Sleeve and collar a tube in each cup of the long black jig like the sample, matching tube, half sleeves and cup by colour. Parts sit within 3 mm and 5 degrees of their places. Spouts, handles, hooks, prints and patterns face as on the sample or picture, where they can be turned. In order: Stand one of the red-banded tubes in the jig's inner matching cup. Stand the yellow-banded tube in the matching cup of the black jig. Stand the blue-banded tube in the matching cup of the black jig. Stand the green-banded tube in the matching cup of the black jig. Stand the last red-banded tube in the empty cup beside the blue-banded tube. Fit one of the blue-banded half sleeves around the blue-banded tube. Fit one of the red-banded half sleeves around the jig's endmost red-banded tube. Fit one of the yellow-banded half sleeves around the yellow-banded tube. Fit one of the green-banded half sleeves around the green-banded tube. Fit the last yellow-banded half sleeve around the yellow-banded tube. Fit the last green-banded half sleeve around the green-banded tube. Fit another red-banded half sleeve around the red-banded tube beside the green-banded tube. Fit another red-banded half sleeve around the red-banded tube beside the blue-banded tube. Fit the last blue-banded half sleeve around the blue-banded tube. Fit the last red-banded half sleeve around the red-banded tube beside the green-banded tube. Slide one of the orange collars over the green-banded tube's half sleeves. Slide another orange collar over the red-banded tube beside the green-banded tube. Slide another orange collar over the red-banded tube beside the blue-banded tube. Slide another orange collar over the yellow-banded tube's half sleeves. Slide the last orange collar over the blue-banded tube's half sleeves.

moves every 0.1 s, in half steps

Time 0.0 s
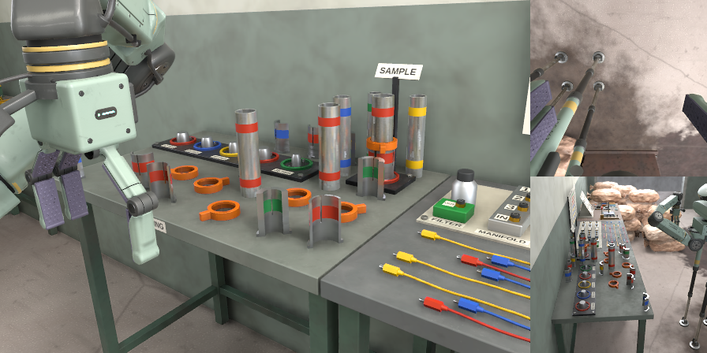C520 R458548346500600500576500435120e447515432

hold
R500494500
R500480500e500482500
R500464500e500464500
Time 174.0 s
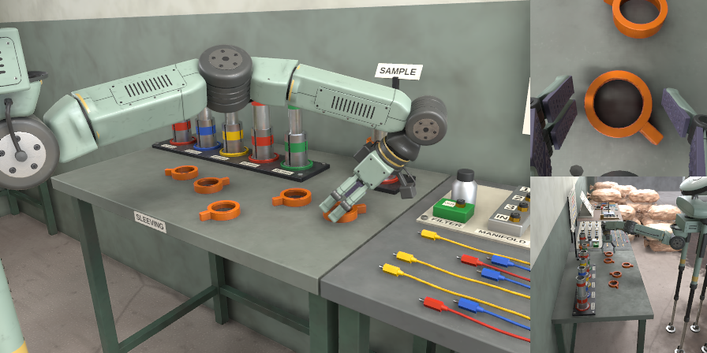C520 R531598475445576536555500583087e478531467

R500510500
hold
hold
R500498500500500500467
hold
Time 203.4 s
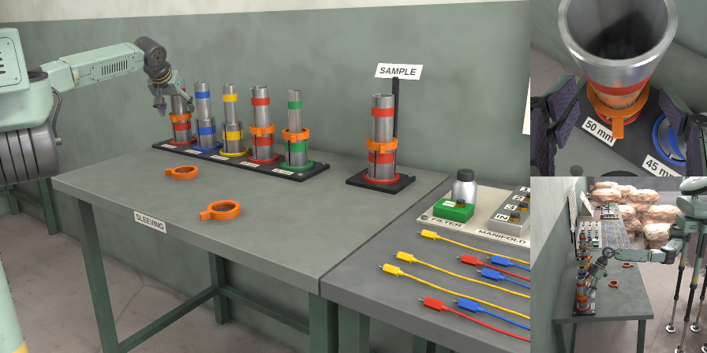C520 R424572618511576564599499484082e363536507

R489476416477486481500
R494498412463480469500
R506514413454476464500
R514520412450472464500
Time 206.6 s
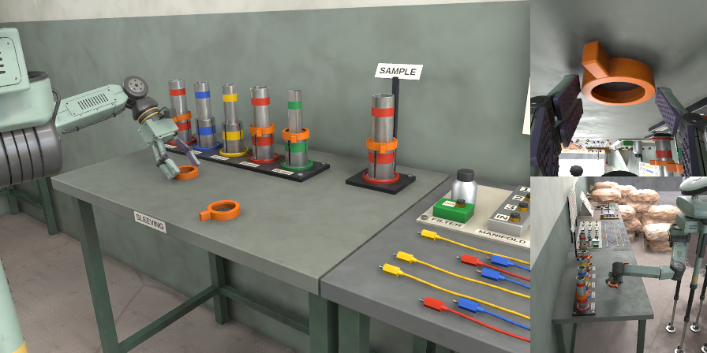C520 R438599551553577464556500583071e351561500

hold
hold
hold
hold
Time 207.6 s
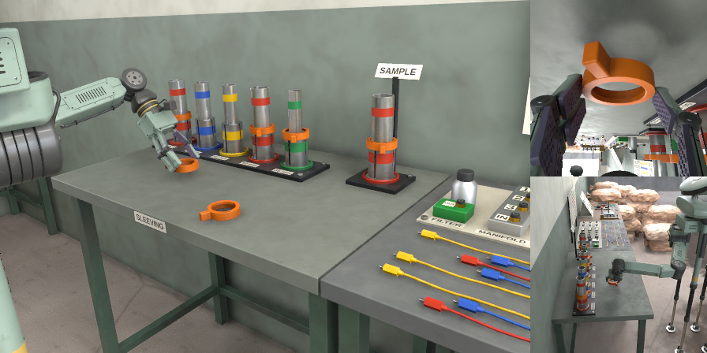C520 R439591551555577467551500586069e350558501

R523406526501462498500
R531404532501452498500
R533406536500446497500
R535414537500446497500
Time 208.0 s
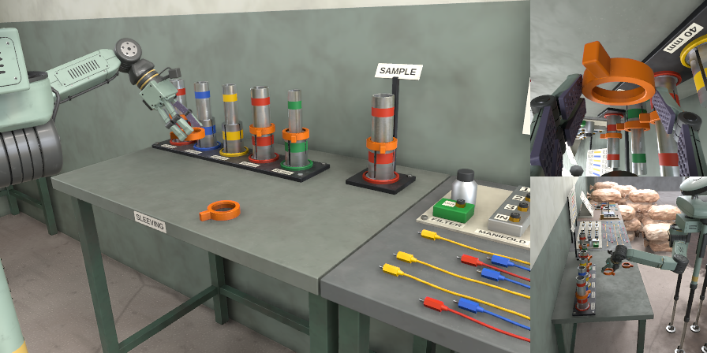C520 R444572558563577487521500598069e348547500

R535416540501444498500
R535418540501442498500
R537420541501440498500
R537426544501440498500
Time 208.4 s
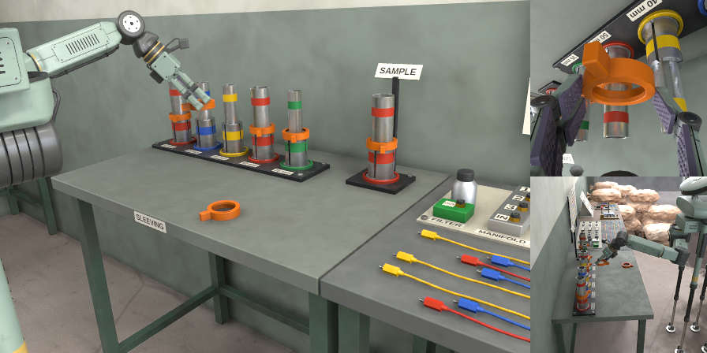C520 R452554566563576514479500598069e349533499

R539434545500440500500
R538442550500440500500
R542450555500436500500e558424505
R542468558500438500500e569458520
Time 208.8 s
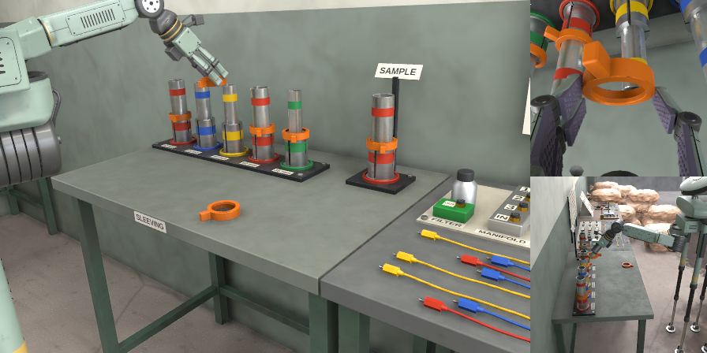C520 R460542576552576539440500580069e358516500

R539486558500440500500e577484531
R535504555500448500500e575498532
R524518539502462501500e556512525
R512526524500478503500e533514516
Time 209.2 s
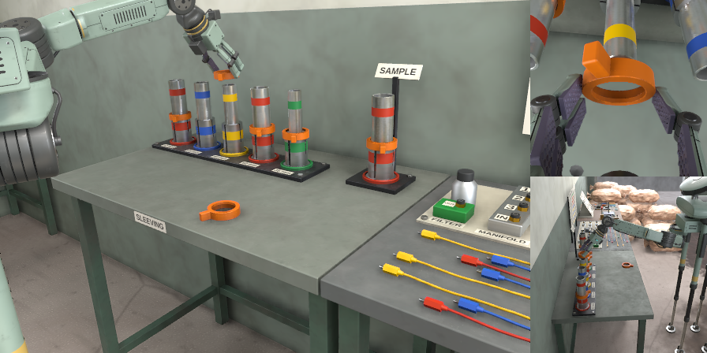C520 R468541587535577554416500554069e373514505

R505520511e513514509
R500508503500498500500e502508504
Re499504502
hold
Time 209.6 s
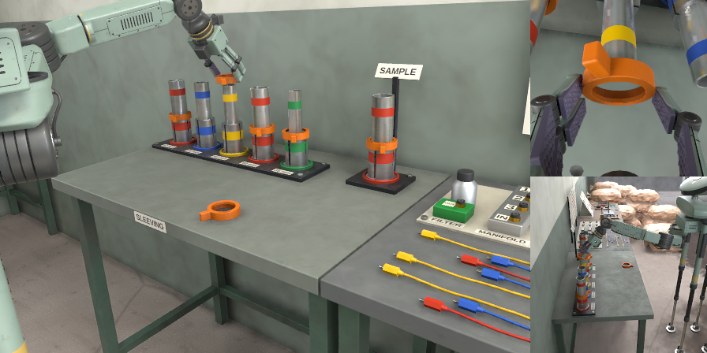C520 R468544588532577556414500550069e374516507

R500502500
R500510500500498500500
R500522500
R500540500500498500500
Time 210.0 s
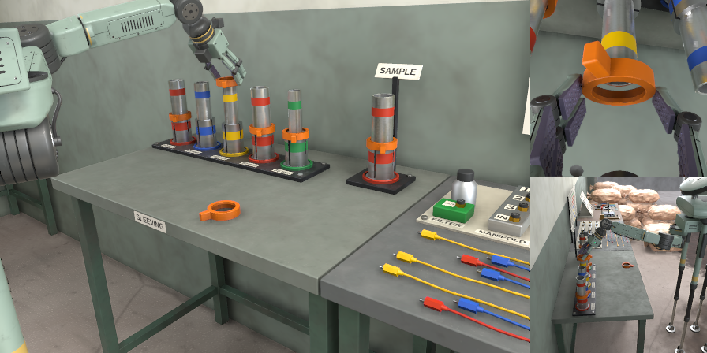C520 R468547588532577556413500549069e374517507

R500554500
R500568500
R500576500
R500582500
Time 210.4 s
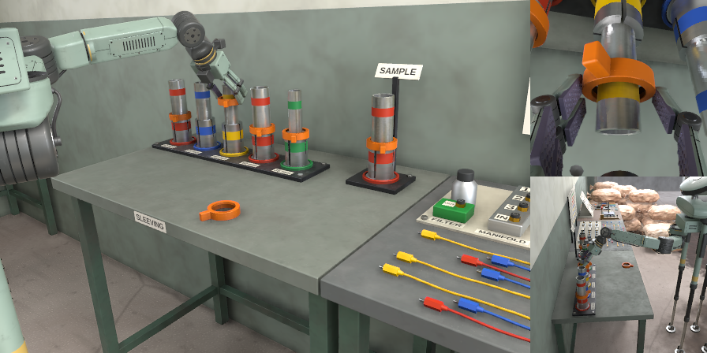C520 R468562588531577556413500549069e372523508

R500576500
R500558500
R500540500
R498526499
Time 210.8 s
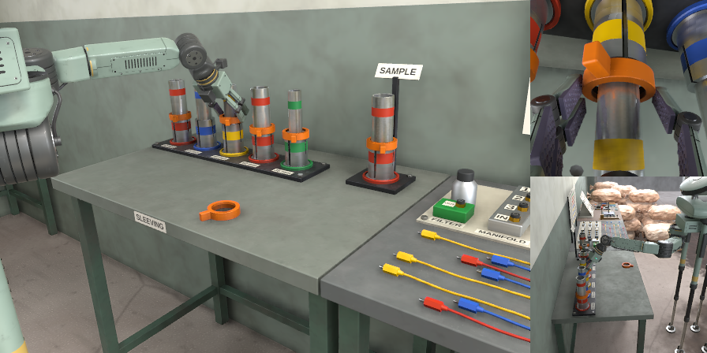C520 R469573588531577556413500549069e371528509

R500518500
R500512500
R500512500
R500514500
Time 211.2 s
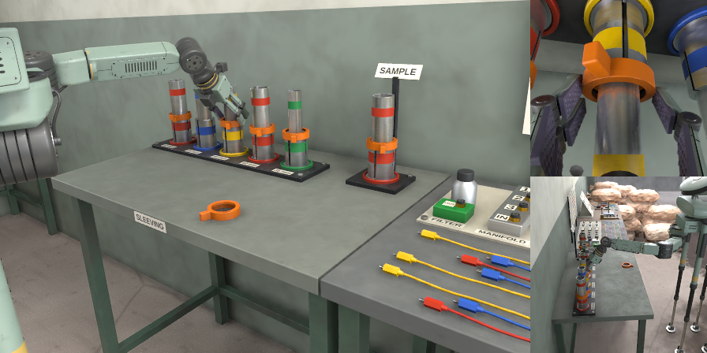C520 R468575588532577556413500549069e370530509

R500516500
R500518500
R499518502
R499518502
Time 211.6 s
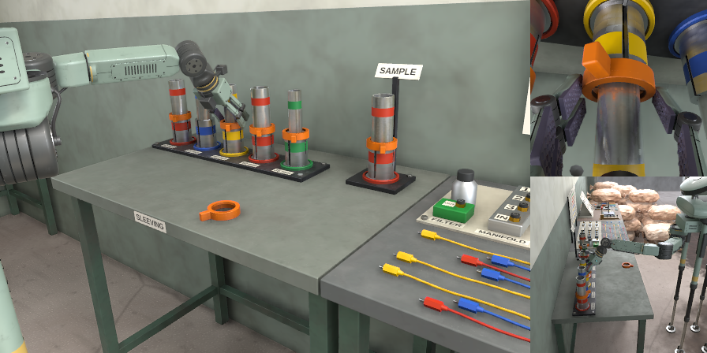C520 R469576588532576557413500549069e370531509

R499520502
hold
R499522502
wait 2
R499514502
R499506502
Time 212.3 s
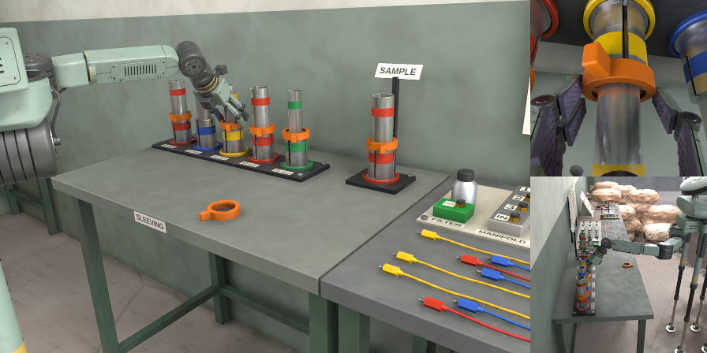C520 R468576588532576557413500549069e370531509

R499504502
R500502500499500502513
hold
hold
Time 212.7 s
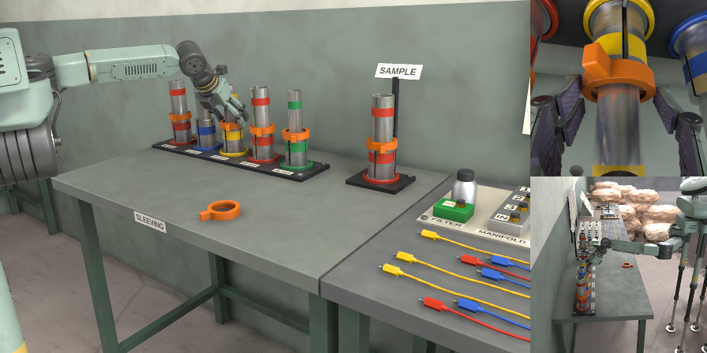C520 R468577588532576556413500549074e370531509

hold
hold
hold
R498498499
R492490487
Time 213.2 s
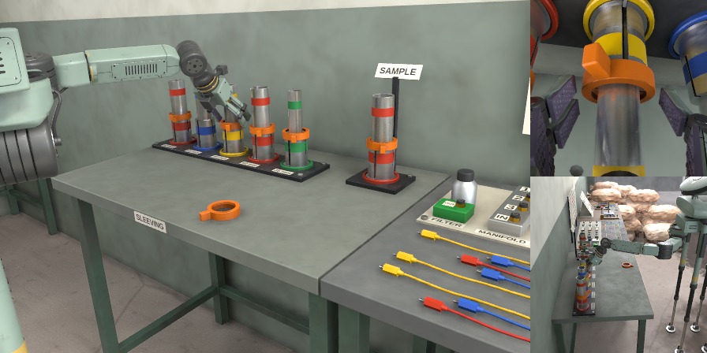C520 R468576588532577556413500549083e370530509

R484478471498498499500
R476466451498496496500
R474460434493494493505
R480474414480484483500
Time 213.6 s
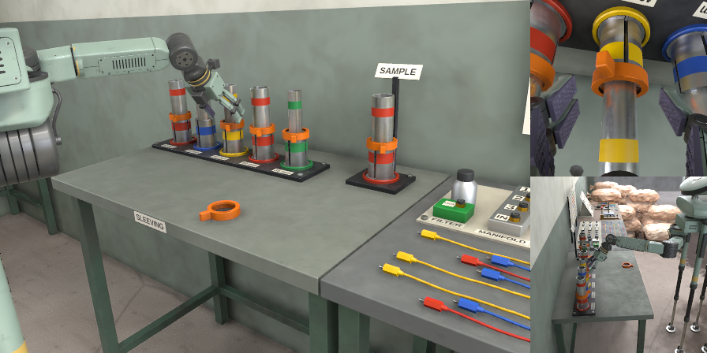C520 R464570579532577556412503547083e363527506

R490492397467472471500e453498476
R499508388457462464500e458510480
R504514389453460463500
R506520389450458464500
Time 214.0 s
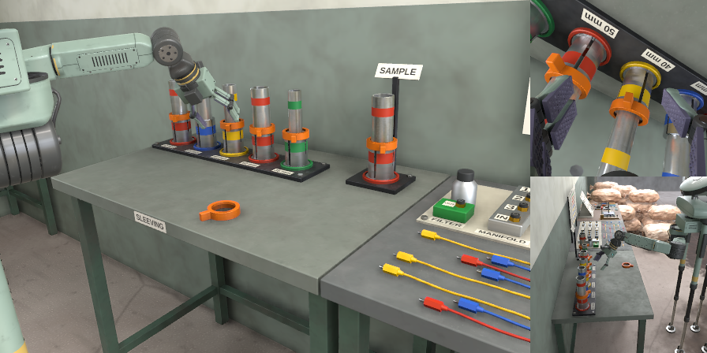C520 R463570557539582543408534520088e354528501

R509522388447456464500
R510522391446456469500
R511524389442454471500
R511524389441454472500
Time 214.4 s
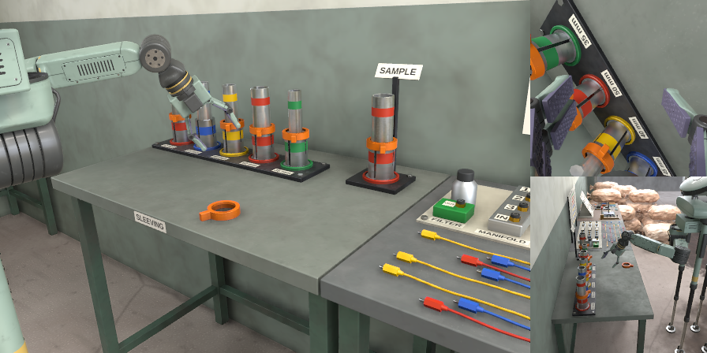C520 R464575534548584525419553474088e348534499

R511524392440454477500
R510524394441456479500
R511526392440456481500
R510528394437456484500
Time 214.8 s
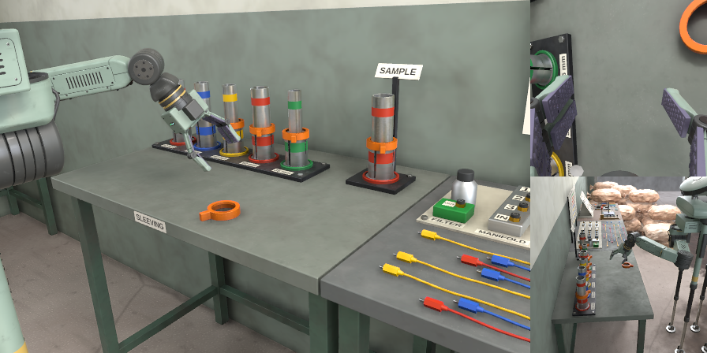C520 R466580511556583507444544429088e343542496

R510528397438458487500
R509530398440460491500
R508532410446466493500
R506532433459476495500
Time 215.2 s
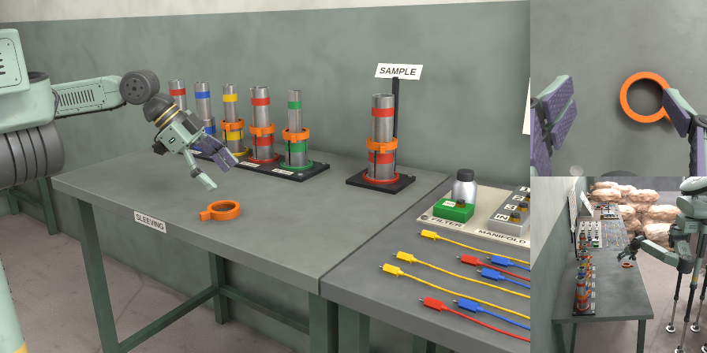C520 R468586490562578490471511405088e340549494

R504528461475486497500
R502516484488494499500
R501506496
hold
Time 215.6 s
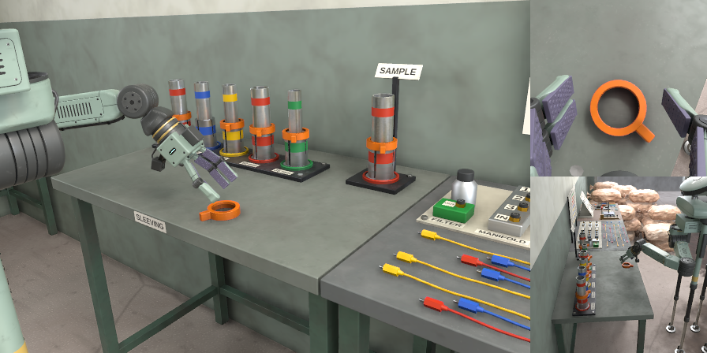C520 R469590485564575485478500403088e339553493

hold
R500514500
R500528500500502500500
R500536500
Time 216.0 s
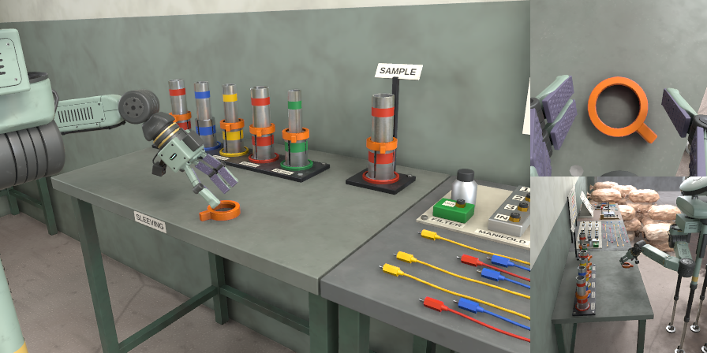C520 R469593485564575484476500403088e339554493

R502534501
R500530500
R500520500
hold
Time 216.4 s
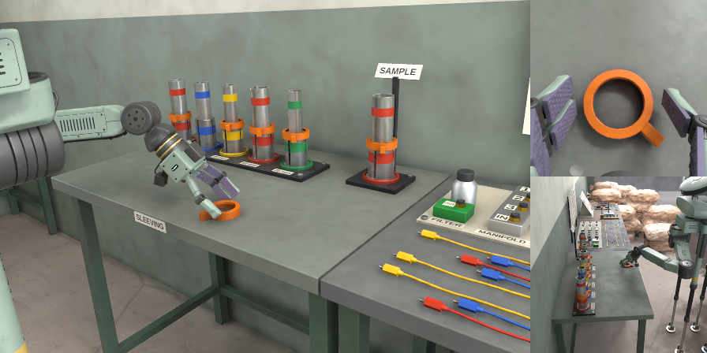C520 R469599485564575484476500403088e339557492

R500502500
R500500500500500500467
hold
hold
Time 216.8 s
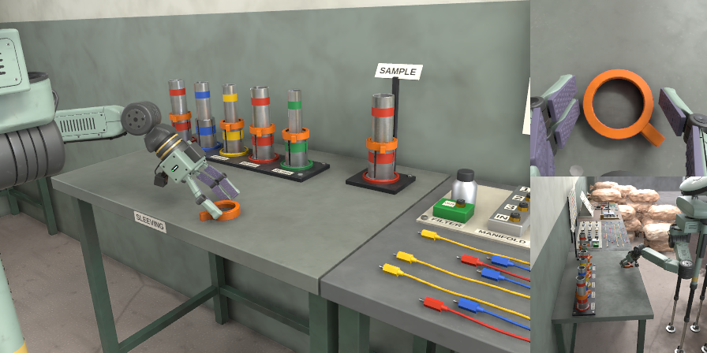C520 R469599485564575484476500403078e339557492

hold
hold
hold
hold
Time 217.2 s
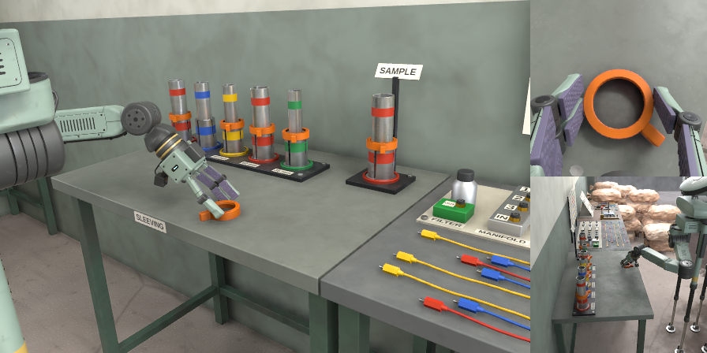C520 R469599485564575484477500403070e339557492

hold
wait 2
R499484504
R498464513500498500500
R493442537500494500500
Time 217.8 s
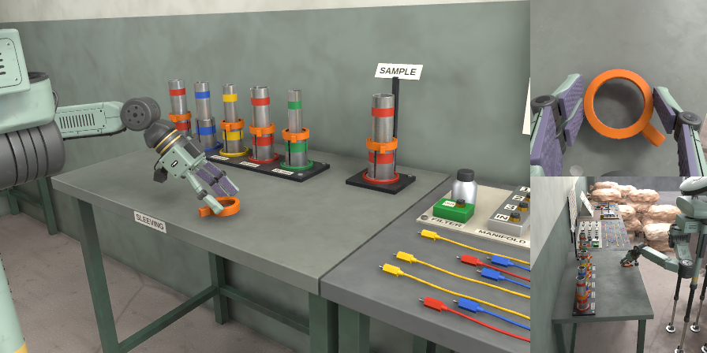C520 R469595486564575485477500403069e339555492

R487428562500488500500
R484422587500482500500
R482428600500480500500e497474498
R481430612500478500500
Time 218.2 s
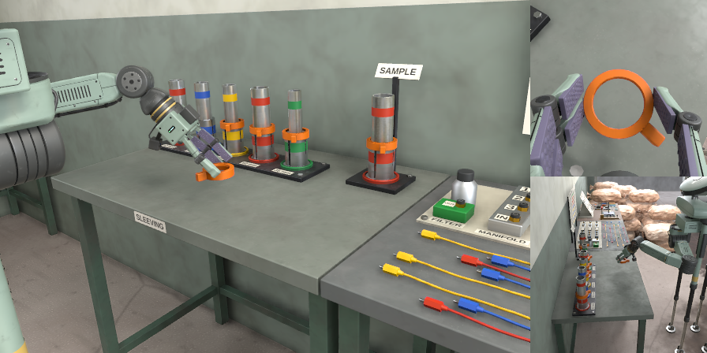C520 R465580503565576492488500401069e338548492

R481438612501478498500
R480440614501478498500
R479442618500476500500
R480446616500476500500
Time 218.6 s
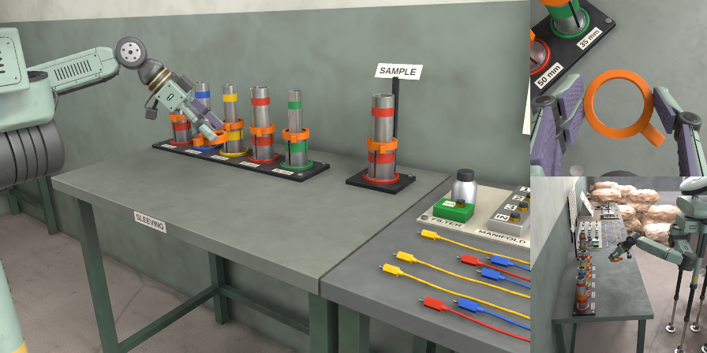C520 R461567527566575502504500400069e339542493

R479446618503476500500
R478446620503476500500
R479448618500476500500e530470519
R478450620500476500500e537476524
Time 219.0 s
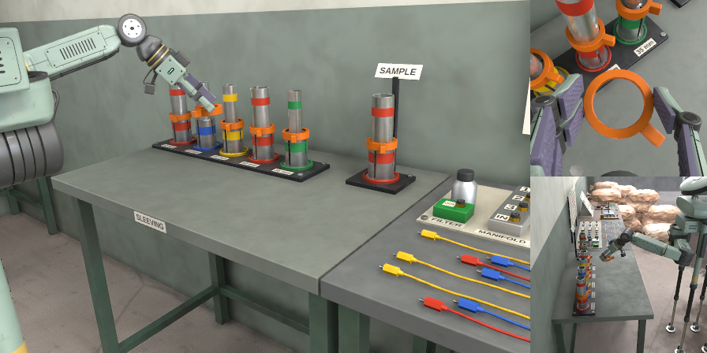C520 R457556552565575513521499402069e345535496

R478452620503474500500
R478452622503474500500
R478458620502474501500
R476462626502474501500
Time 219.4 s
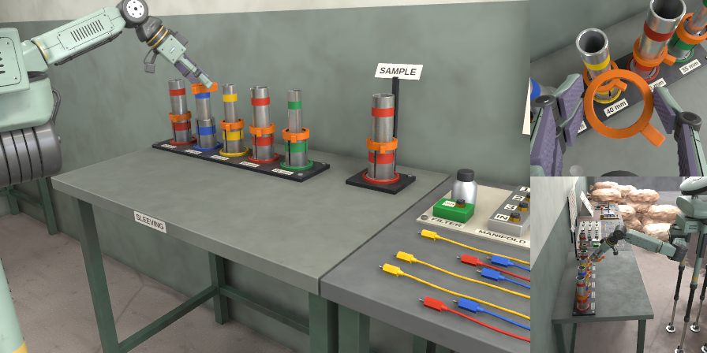C520 R452546577561575524537499407069e354529502

R477470624503474500500
R477482617503476500500
R481496602502478501500
R485510575502484501500
